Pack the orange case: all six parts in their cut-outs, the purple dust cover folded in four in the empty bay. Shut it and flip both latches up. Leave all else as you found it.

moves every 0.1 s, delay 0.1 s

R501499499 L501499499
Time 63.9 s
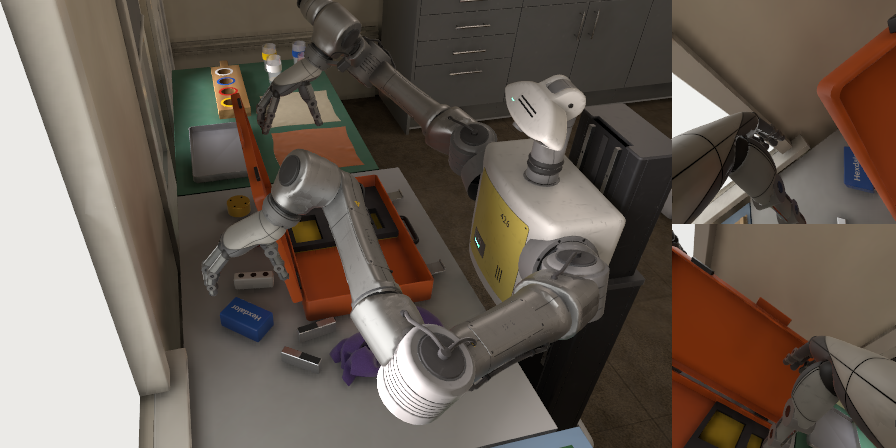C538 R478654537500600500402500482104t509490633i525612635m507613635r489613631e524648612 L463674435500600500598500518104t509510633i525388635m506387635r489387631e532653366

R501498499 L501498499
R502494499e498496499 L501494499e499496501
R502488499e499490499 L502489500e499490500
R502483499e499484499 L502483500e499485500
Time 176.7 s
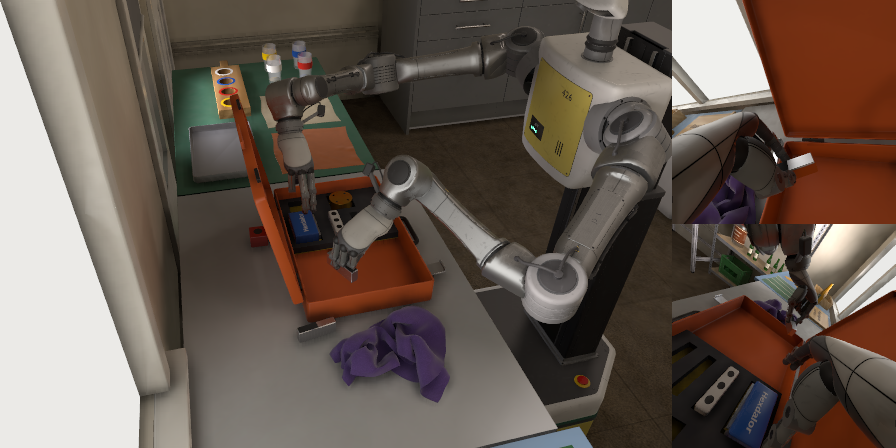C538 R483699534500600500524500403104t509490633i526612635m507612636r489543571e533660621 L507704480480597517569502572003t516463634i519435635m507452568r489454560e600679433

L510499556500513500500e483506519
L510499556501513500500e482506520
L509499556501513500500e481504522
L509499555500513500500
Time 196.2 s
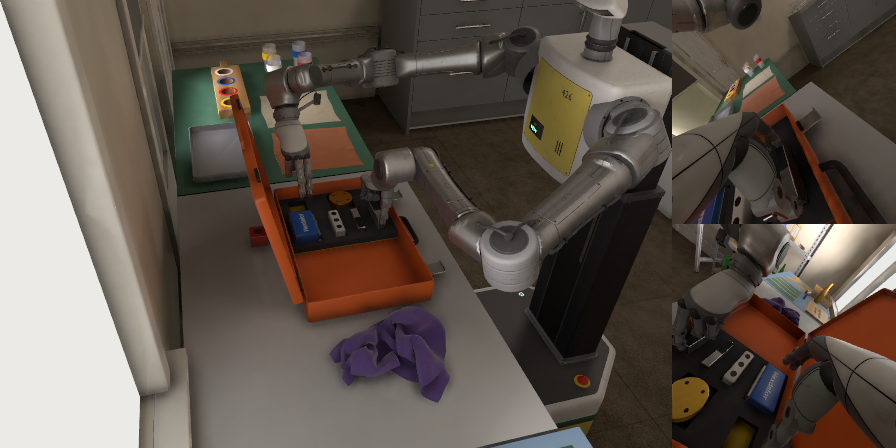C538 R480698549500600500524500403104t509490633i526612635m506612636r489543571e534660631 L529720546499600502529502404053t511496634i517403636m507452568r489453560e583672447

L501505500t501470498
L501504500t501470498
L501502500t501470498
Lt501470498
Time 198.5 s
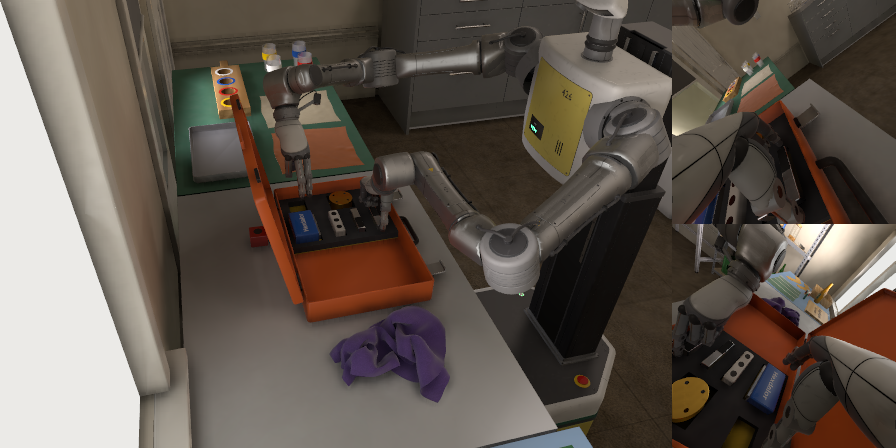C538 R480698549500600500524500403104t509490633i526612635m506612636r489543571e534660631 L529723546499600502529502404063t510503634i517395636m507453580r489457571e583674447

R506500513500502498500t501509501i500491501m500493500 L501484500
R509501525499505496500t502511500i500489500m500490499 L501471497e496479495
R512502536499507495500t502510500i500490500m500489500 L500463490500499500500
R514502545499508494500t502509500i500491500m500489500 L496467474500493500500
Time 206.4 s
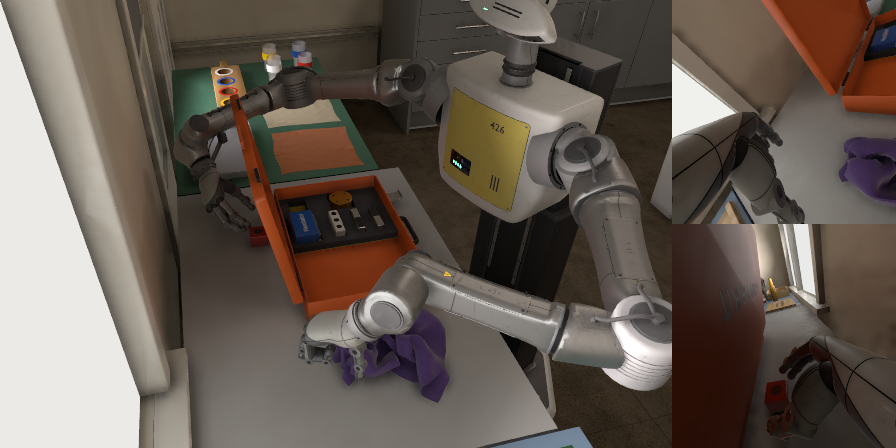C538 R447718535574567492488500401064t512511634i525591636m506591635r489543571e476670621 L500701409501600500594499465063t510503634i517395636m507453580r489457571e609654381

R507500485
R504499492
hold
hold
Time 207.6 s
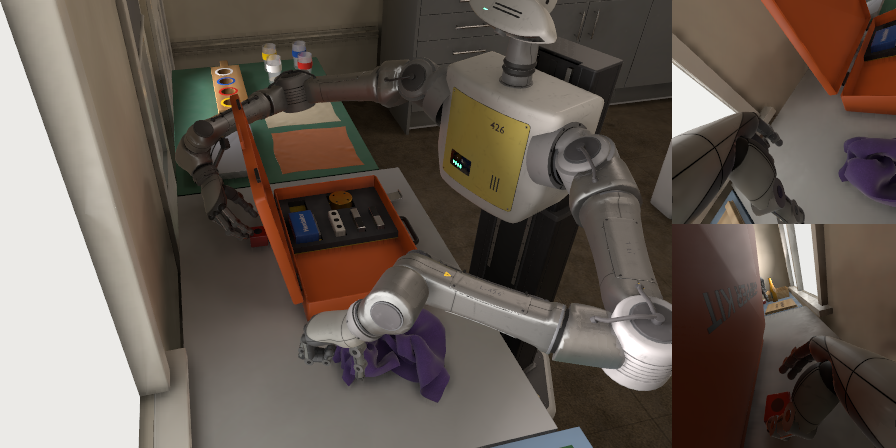C538 R449718530574567491488500401064t512511634i525591636m506591635r489543571e475671618 L500701409501600500594499465063t510503634i517395636m507453580r489457571e609654381

R504511501
R506516501e501505498
R506517501
R506516501
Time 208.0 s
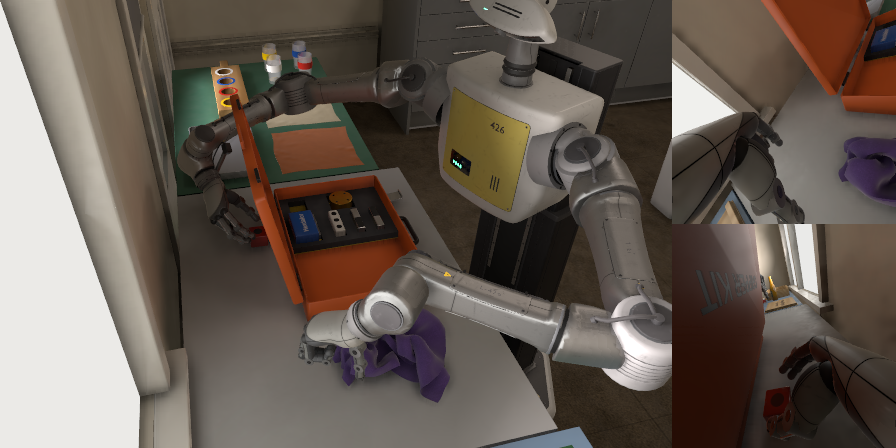C538 R450722530574567491488500401064t512511634i525591636m506591635r489543571e476673618 L500701409501600500594499465063t510503634i517395636m507453580r489457571e609654381

R505513501
R504507501
hold
hold
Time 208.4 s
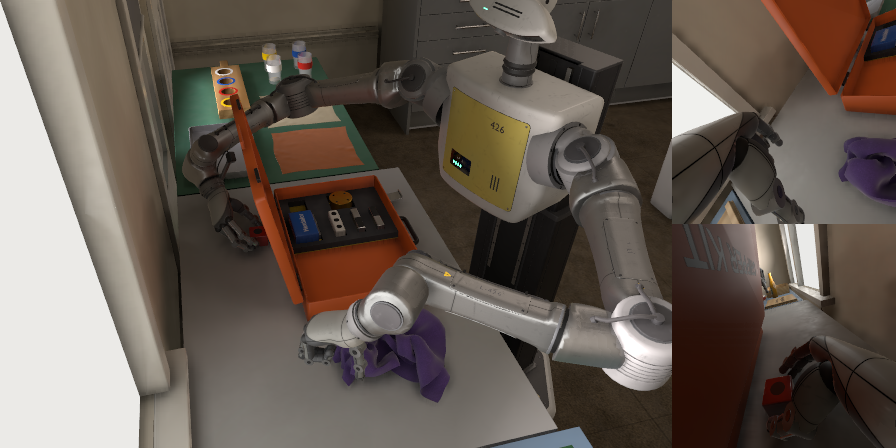C538 R452728530574567491488500401064t512511634i525591636m506591635r489543571e477675618 L500701409501600500594499465063t510503634i517395636m507453580r489457571e609654381

hold
Rt501505500i500497500m500497500
Rt501506501i500496500m500495500
hold
Rt501504500i500496500m500495500
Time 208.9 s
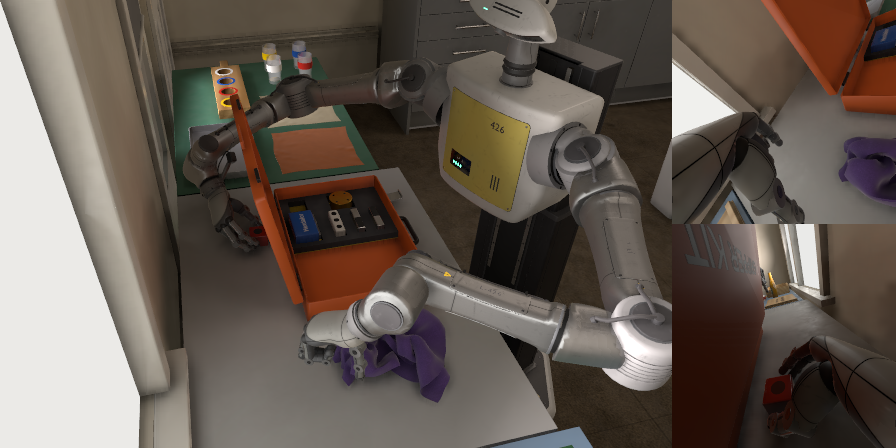C538 R452728530574567491488500401056t513515634i525588636m506587635r489543571e477675619 L500701409501600500594499465063t510503634i517395636m507453580r489457571e609654381

Rt501504500i500495500m500495500
Rt501504500i500495500m500495500
Rt501504500i500494500m500495500
Rt501504500i500494500m501500500
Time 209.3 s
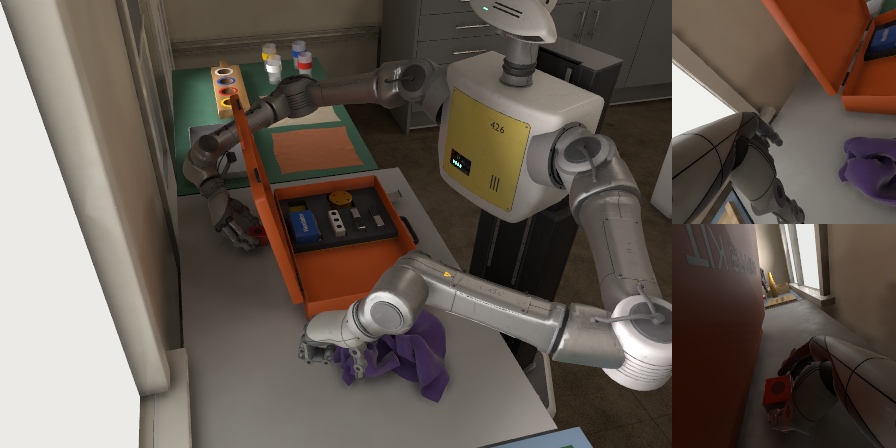C538 R452728530574567491488500401047t513519634i525582636m506582636r489543571e477675619 L500701409501600500594499465063t510503634i517395636m507453580r489457571e609654381

Rt500499500i500494500
Ri500494500
Rt500502499i500498499m500498499
Rt501514498i500495499m499494499r500500498
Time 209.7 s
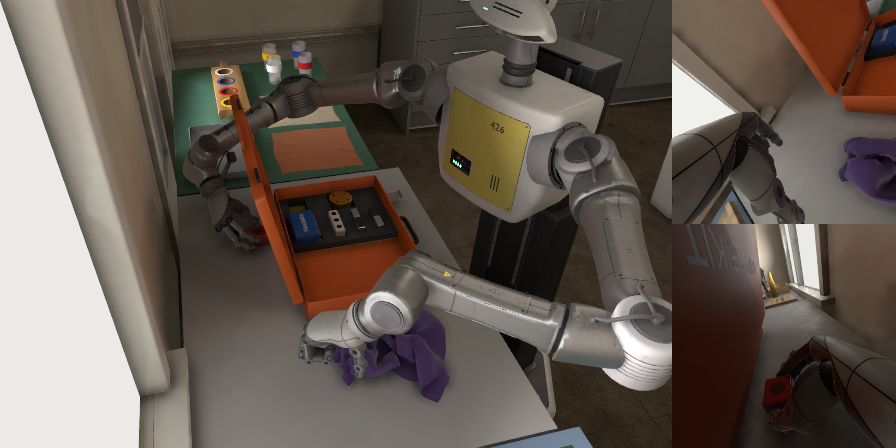C538 R452728530574567491488500401045t513518634i526576636m507582635r489543571e477675619 L500701409501600500594499465063t510503634i517395636m507453580r489457571e609654381

Rt502526494i499491497m499489497r500500497
Rt503531492i498486496m499486496r500500497
Rt502529492r500500497
Rt502528492i498485496m500486496r500500497
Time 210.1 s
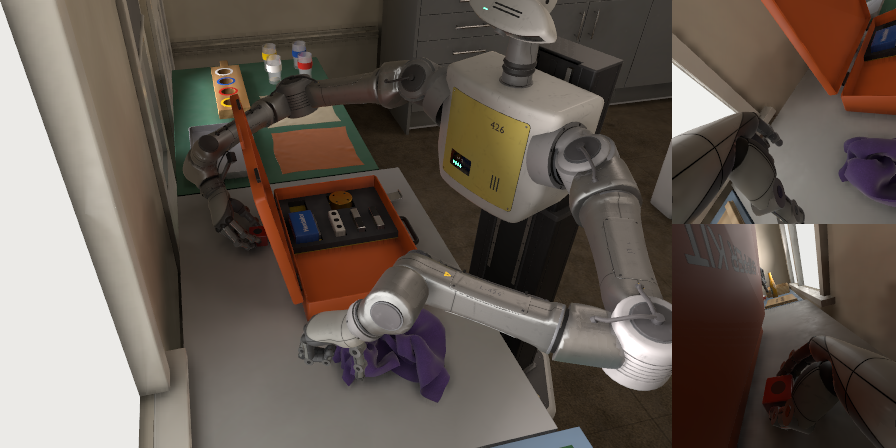C538 R452728530574567491488500401040t514522634i526577635m507580635r489544569e477675619 L500701409501600500594499465063t510503634i517395636m507453580r489457571e609654381

Rt502529492r500500497
Rt502529492r500500497
Rt502529492r500501497
R500496500t502529492r500501497
R498491501t502529492r500501497
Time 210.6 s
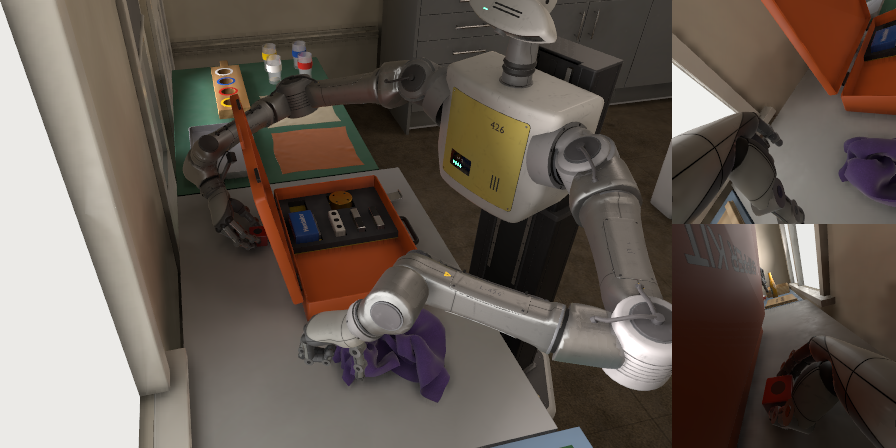C538 R452728530574567491488500401040t514522634i525576635m507580635r489544564e477675619 L500701409501600500594499465063t510503634i517395636m507453580r489457571e609654381

R496489507t502529492
R493490517t502529492r500501498
R491492527t502529492
R490495534500501500500t502529492r500502499
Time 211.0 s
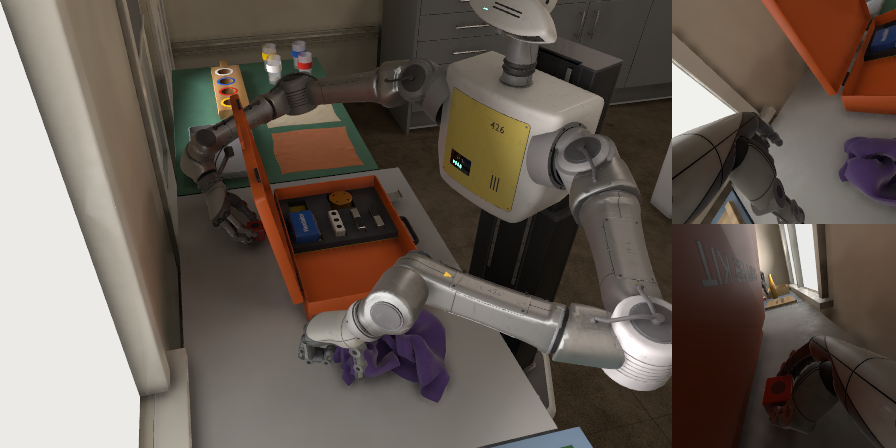C538 R450725533574567491488500401040t514522634i525576635m507580635r489545561e477673620 L500701409501600500594499465063t510503634i517395636m507453580r489457571e609654381

R490497536t502529492
R490498537t502529492
R491499536500501500500t502529492
R491499535501504500500t502529492e506492511
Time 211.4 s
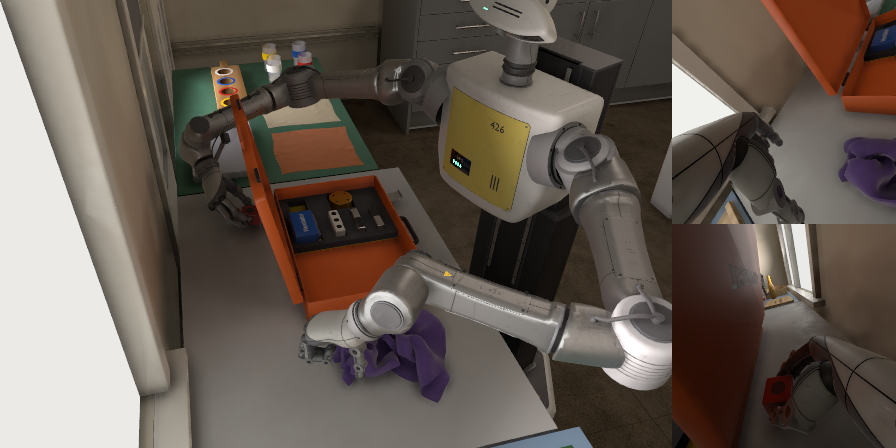C538 R445724548574567490487500401040t514522634i525576635m507580635r489547560e479670625 L500701409501600500594499465063t510503634i517395636m507453580r489457571e609654381

R491500535501508500500t501529492e507490514
R491500535500512500500t501529492e511490518
R492501533500513500500t501529492e512492518
R493501531500513500500t501529492i499486497
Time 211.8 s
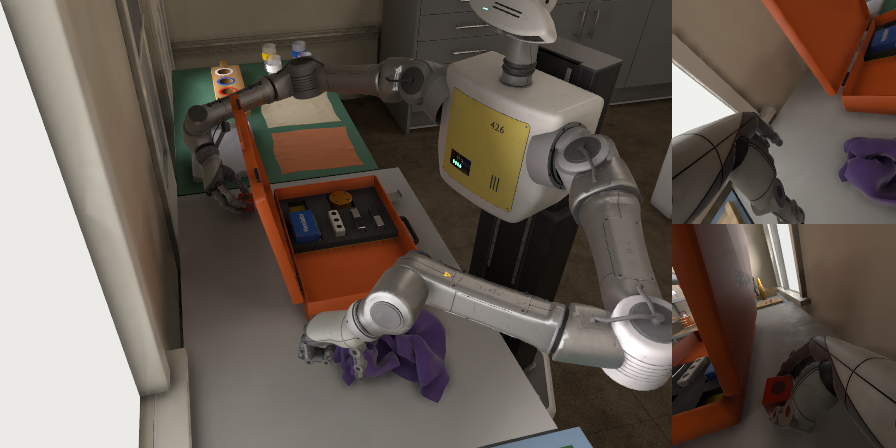C538 R441724561572567484478500402040t514522634i525576635m507580635r489547560e483666633 L500701409501600500594499465063t510503634i517395636m507453580r489457571e609654381

R495503524500510500500t501529492
R497504514501506500500t501529492
R499505506501503500500t501529492
R500505502t501529492
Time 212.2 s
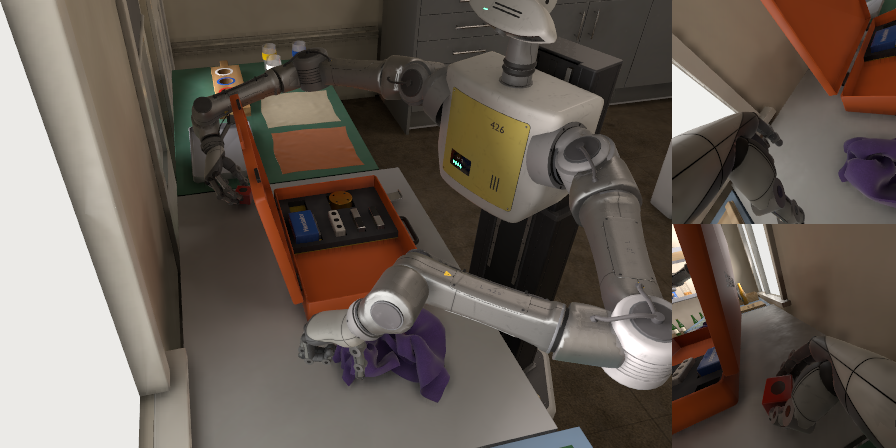C538 R438726573569567472462500408040t514522634i526576635m507580635r489547560e487664638 L500701409501600500594499465063t510503634i517395636m507453580r489457571e609654381

R501504500t501529492
R502501500t501529492
R502499500t501529492
Rt501529492
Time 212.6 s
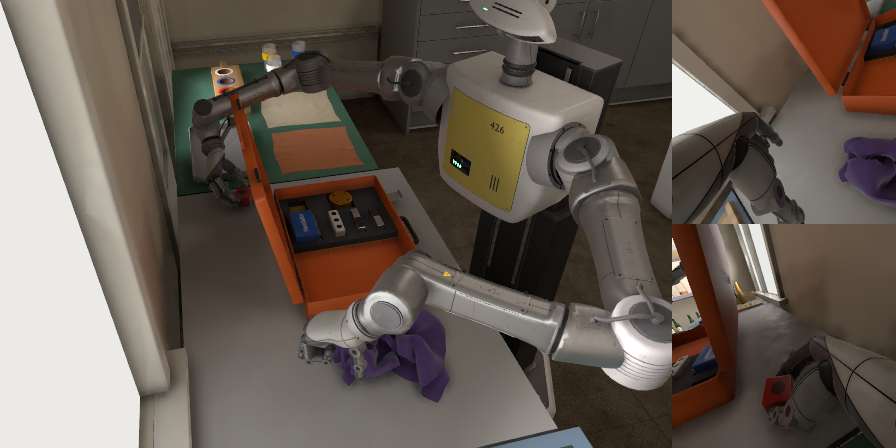C538 R437728573568567471461500408040t514522634i526576635m507580635r489547560e488665638 L500701409501600500594499465063t510503634i517395636m507453580r489457571e609654381

Rt501529492
Rt501529492
Rt501529492
R501498499t501529492
Rt501529492
R502498499t501529492
Rt501529492
Rt501529492
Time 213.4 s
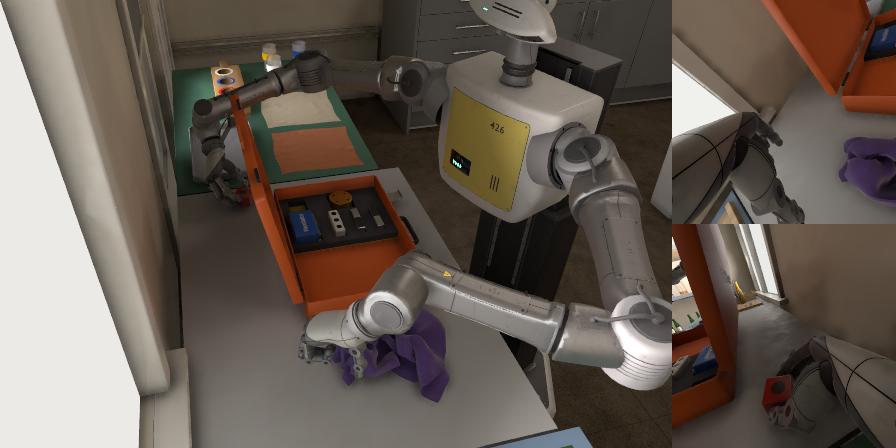C538 R437728573568567471461500408040t514522634i526576635m507580635r489547560e488665638 L500701409501600500594499465063t510503634i517395636m507453580r489457571e609654381

Rt500522495i499489498m499490497
R501499500t500508499i500496499m500496499
Rt500499500i500501500m500501500
hold
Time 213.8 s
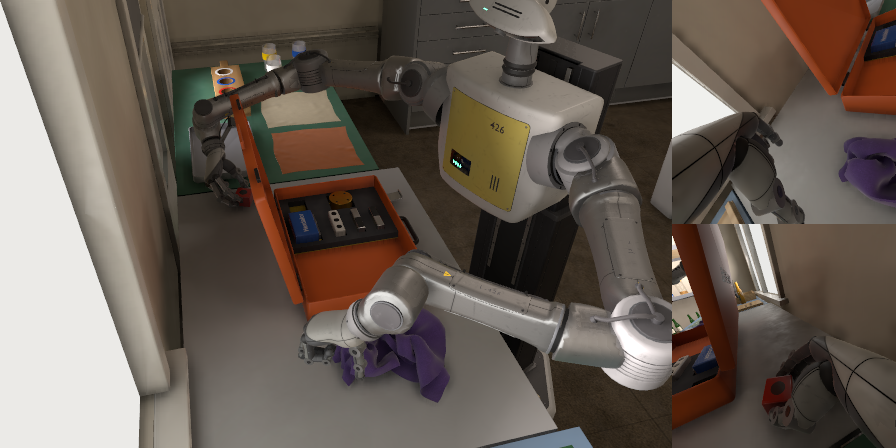C538 R437728573568567471461500408041t514521634i526576635m507580635r489547560e488665638 L500701409501600500594499465063t510503634i517395636m507453580r489457571e609654381

Ri500501500m500501500
Rt500500499i500501500m500501500
Rt500498500i500503500m500503500
Rt499494500i500508500m500507500r500499503
Rt499491500i500511500m500509500r500497506
Ri500510500m500508500r500497507
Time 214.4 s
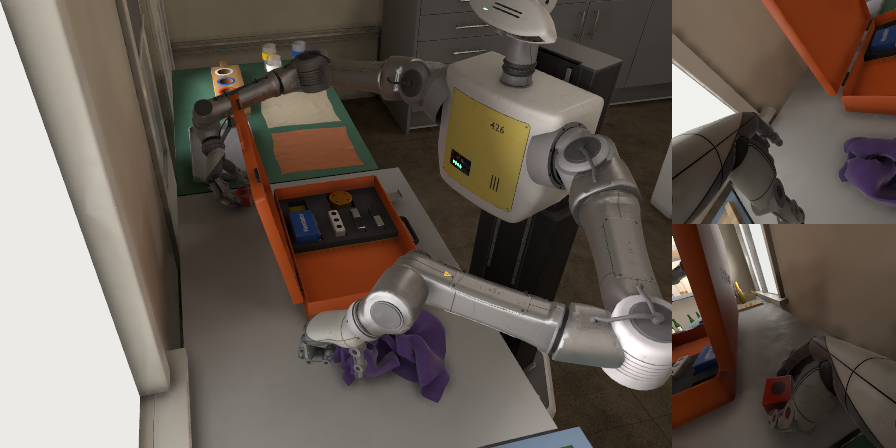C538 R437728573568567471461500408049t513518634i526581635m507585635r489547561e488665638 L500701409501600500594499465063t510503634i517395636m507453580r489457571e609654381

Rt499496500m500504500r500498507
Rt500499500m500501500r500499505
Rm500499500
Rr500500502
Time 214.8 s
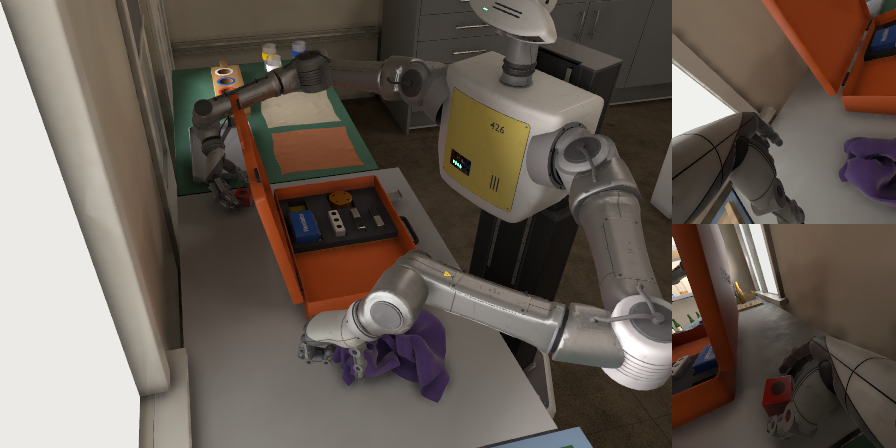C538 R437728573568567471461500408065t512511634i526591636m507592635r489543569e488665638 L500701409501600500594499465063t510503634i517395636m507453580r489457571e609654381

hold
hold
R502493500
R501486500
R500480501500500502500
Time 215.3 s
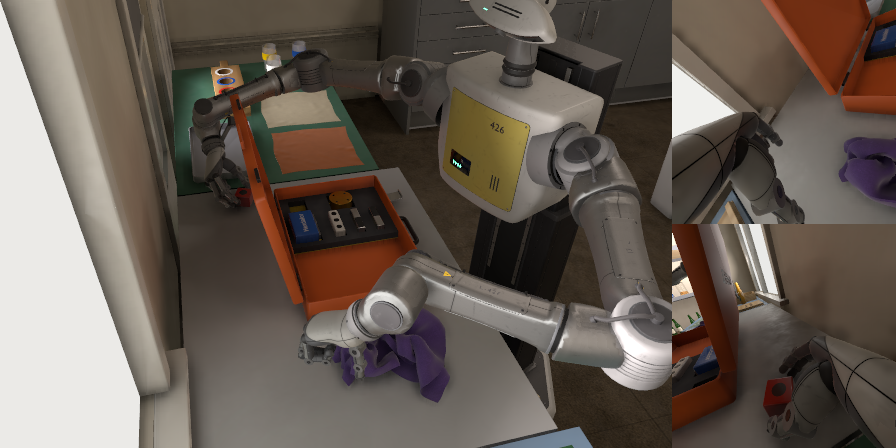C538 R437726573568567471461500408064t512511634i526591635m507591635r489543571e488665638 L500701409501600500594499465063t510503634i517395636m507453580r489457571e609654381

R499477501500499504500
R500481501502498509500
R501487501503497514500
R501490501503497517500
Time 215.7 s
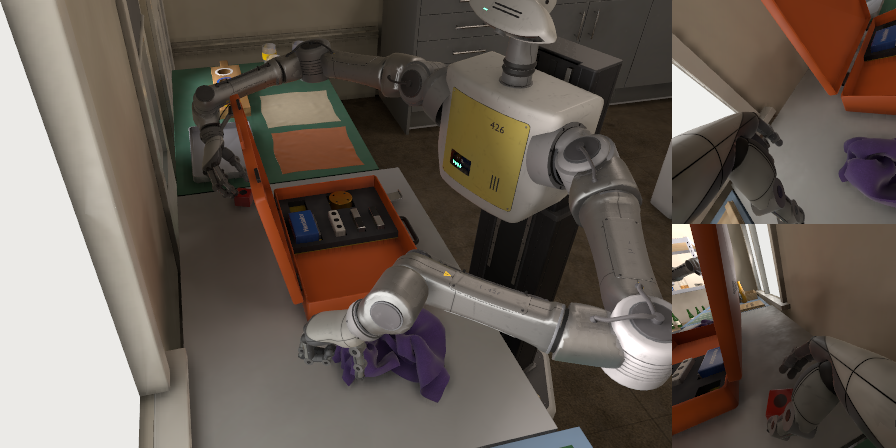C538 R436719574562574474463499407064t512511634i526591635m507591635r489543571e489659641 L500701409501600500594499465063t510503634i517395636m507453580r489457571e609654381

R501490501503497517500e508476510
R501490502503497518500
R501491502503496518500
R501491501503496518500
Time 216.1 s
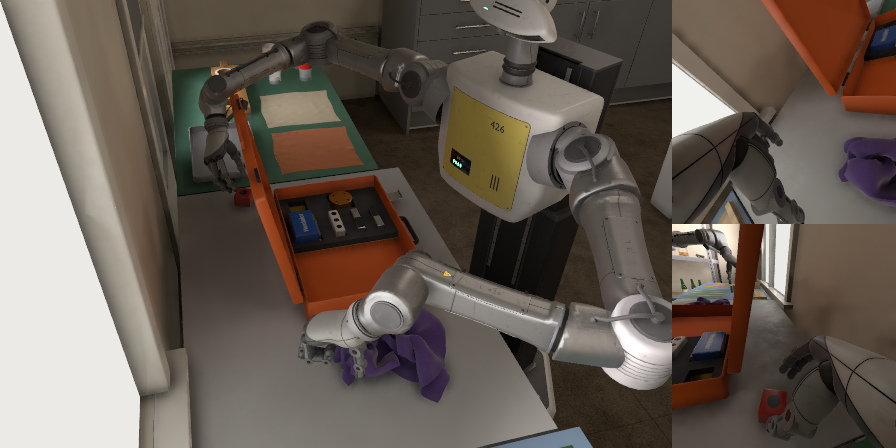C538 R435716575542588480468494405064t512511634i526591635m507591635r489543571e493648646 L500701409501600500594499465063t510503634i517395636m507453580r489457571e609654381

R500491501503497517500
R501491502503497517500
R501492503503496518500
R501493502503496517500
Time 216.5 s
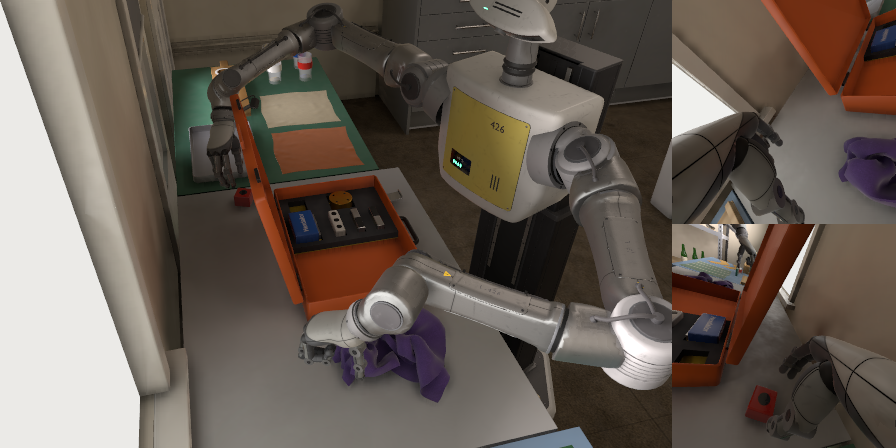C538 R434713576519597486475491404064t512511634i526591635m507591635r489543571e497637649 L500701409501600500594499465063t510503634i517395636m507453580r489457571e609654381

R501493501503497515500
R501494501502498511500
R501496501501499507500
R502498501501499504500
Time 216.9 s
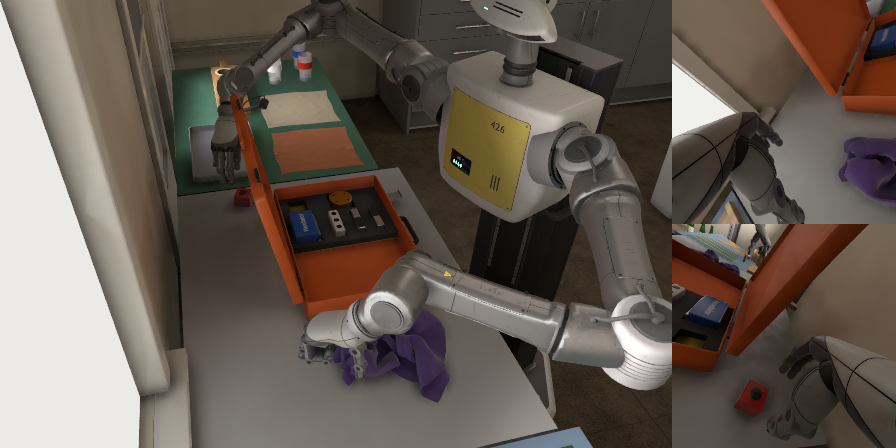C538 R433711576501600490481490402064t512511634i526591635m507591635r489543571e500627649 L500701409501600500594499465063t510503634i517395636m507453580r489457571e609654381

hold
R502498501500500500500
hold
R501498500
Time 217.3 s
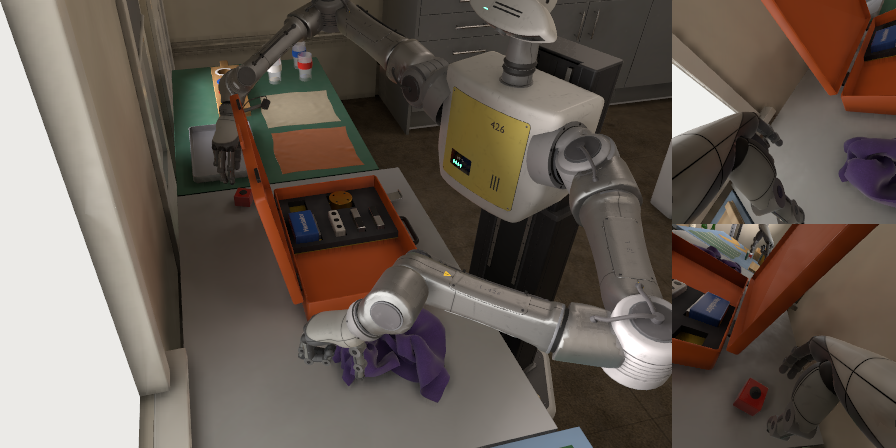C538 R433711576499600491482491402064t512511634i526591635m507591635r489543571e501624649 L500701409501600500594499465063t510503634i517395636m507453580r489457571e609654381

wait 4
R502499501
hold
hold
hold
Ri499501500m500499500
Rt499495501i497506501m499488497
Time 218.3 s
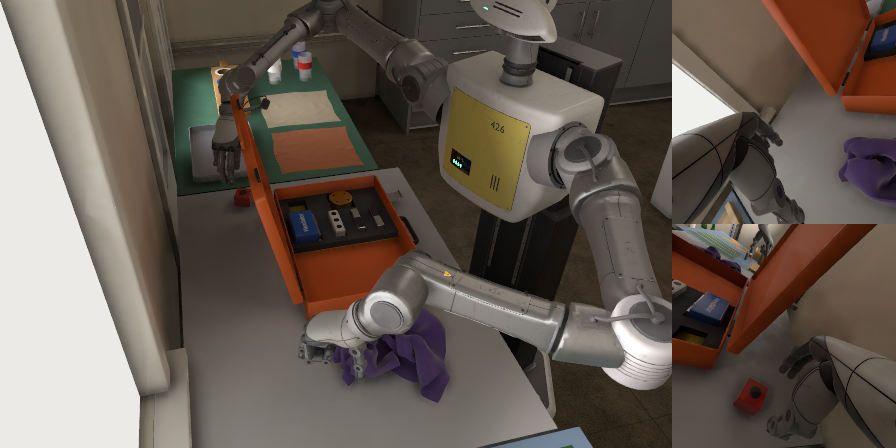C538 R433711577499600491482491402064t512511634i526591635m507591635r489543571e501625649 L500701409501600500594499465063t510503634i517395636m507453580r489457571e609654381

Rt498488501i494514501m498465478
Rt497482500i493515500m499459458
Rt497484498i493514497m501471452
Ri496508498
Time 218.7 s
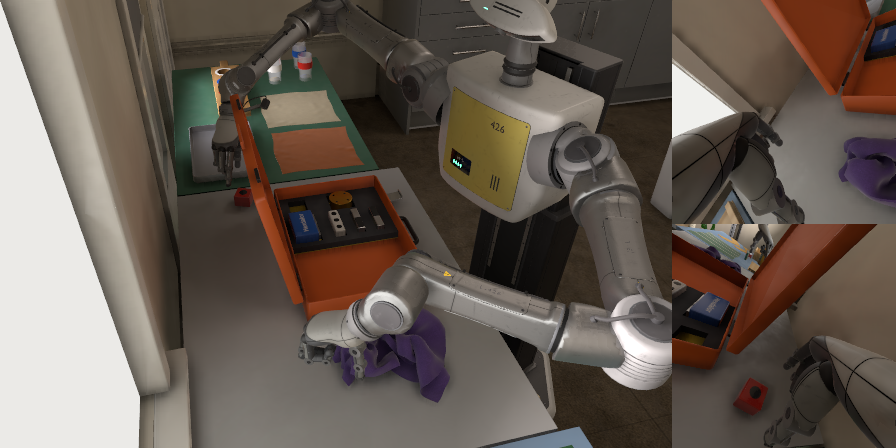C538 R433711577499600491482491402065t510499635i520604637m505557614r489543571e501625649 L500701409501600500594499465063t510503634i517395636m507453580r489457571e609654381

hold
Rm500500495
Rm500500498
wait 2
R505503498t501506501i500493501
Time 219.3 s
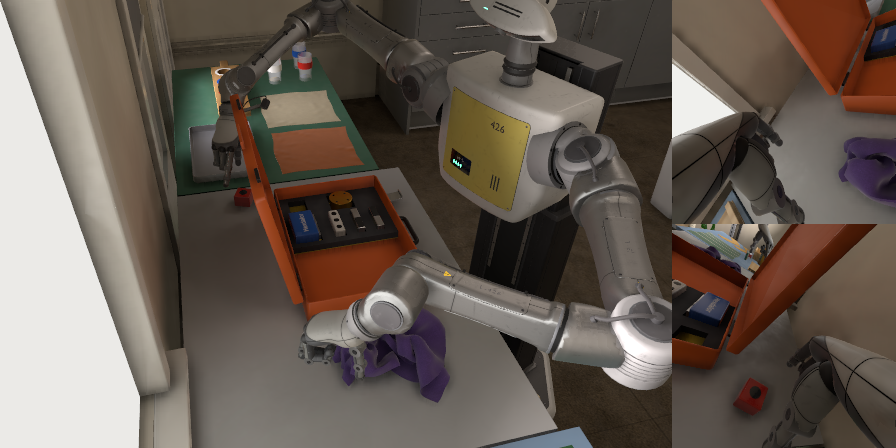C538 R433711577499600491482491402074t509490633i516612634m507547580r489543571e501625649 L500701409501600500594499465063t510503634i517395636m507453580r489457571e609654381

R509508496t502510501i500490501
R513516493t502512501i500488501
R515521492t502511500i500489500
R512522493t502510500i500489500
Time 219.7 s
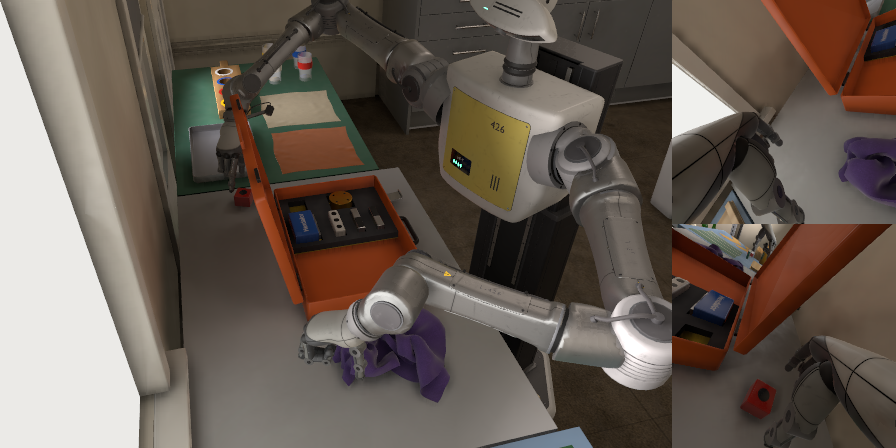C538 R436715575499600491482491402060t510499634i516602635m507547580r489543571e501626650 L500701409501600500594499465063t510503634i517395636m507453580r489457571e609654381

R507519496t501503500i500499500
R505516498t500509500i500492500m500500499r500500499
R502512500t500501500i500498500m500499500r500500501
R502506500t501504500i500496500m500499500r500500501
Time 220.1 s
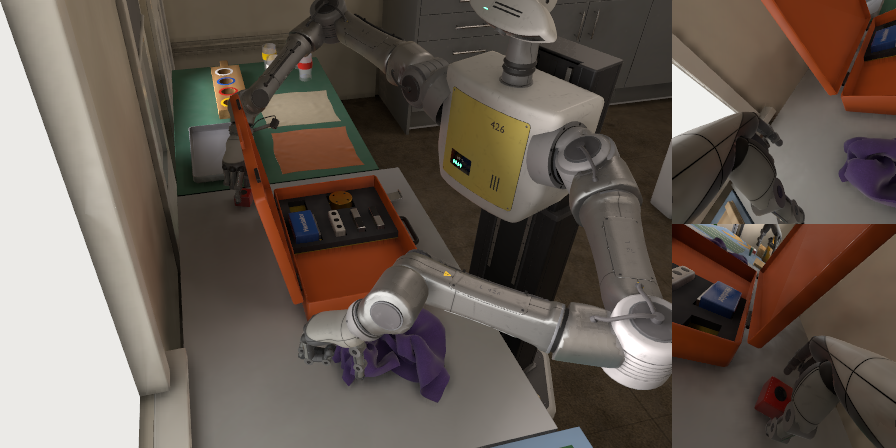C538 R439725573499600491482491402044t512509634i516592636m507547580r489543571e500633651 L500701409501600500594499465063t510503634i517395636m507453580r489457571e609654381

Rt500506500i500495500m500500499r500501500
Rt501517499i501483499m500500497r500500497
Rt500500499i499500500m500501500r500500499
Rt499497500i499501500r500499501
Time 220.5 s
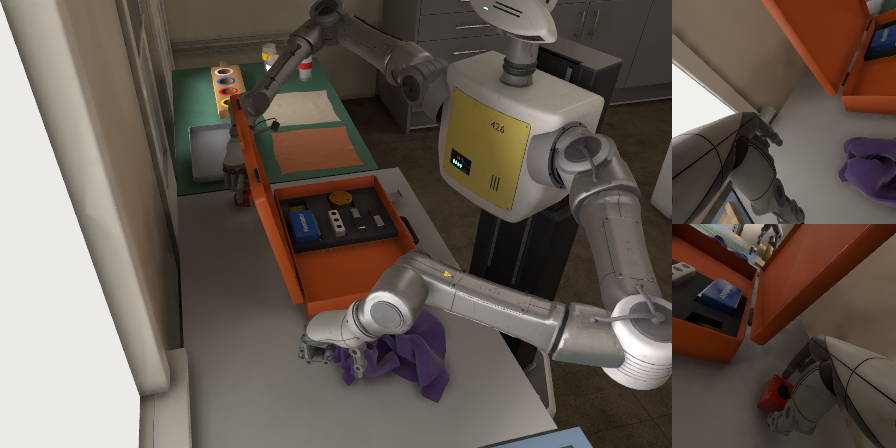C538 R439726573499600491482491402028t514520634i517580635m507547578r489544570e500634651 L500701409501600500594499465063t510503634i517395636m507453580r489457571e609654381

Rt499496500i499500500
Rt500511499i501484498m500500499r500500499
Rt500501500i500499500m500500501r500501500
Rt500501500i500501500m500500501
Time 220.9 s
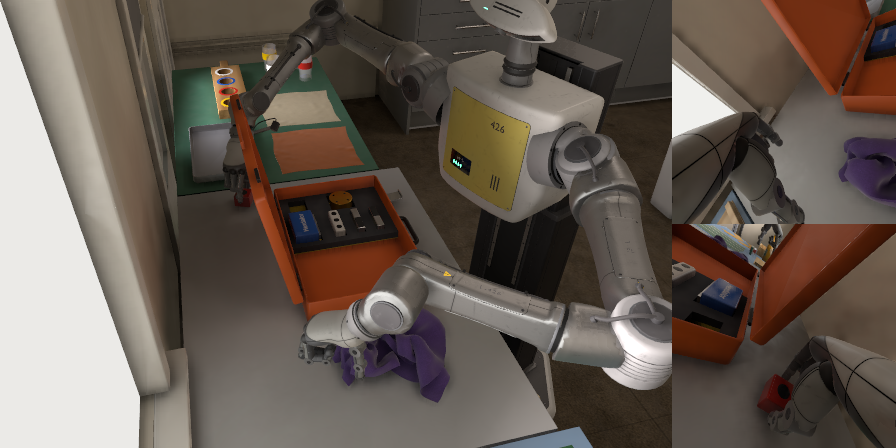C538 R439726573499600491482491402027t513519633i516577635m507547579r489543571e500634651 L500701409501600500594499465063t510503634i517395636m507453580r489457571e609654381

Rt500506500i501494499m500500501
Rt501519497i502480496m500500497r500500497
Rt502528494i503471492
Rt502527493i503474492m500500496r500500497
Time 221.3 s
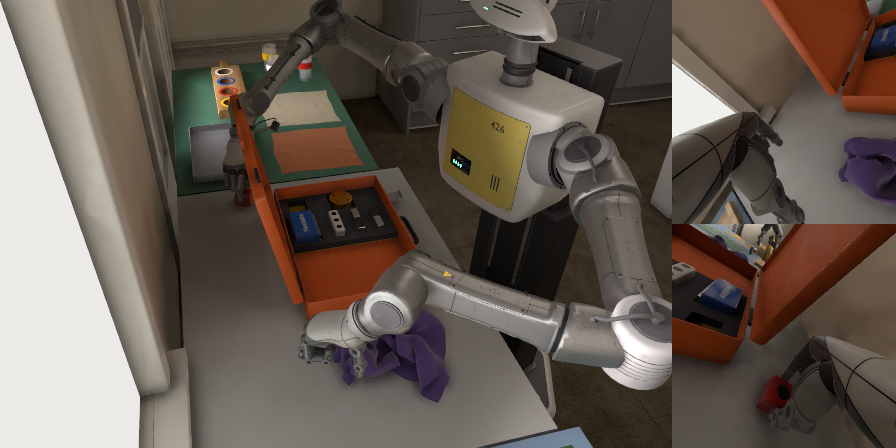C538 R439726573499600491482491402025t514521634i517576635m507547579r489544570e500634651 L500701409501600500594499465063t510503634i517395636m507453580r489457571e609654381

Rt502529493i504473492m500500497r500500497
Rt502529493m500500497r500500497
Rt502529493m500500497r500500497
Rt502529492m500500497r500501497
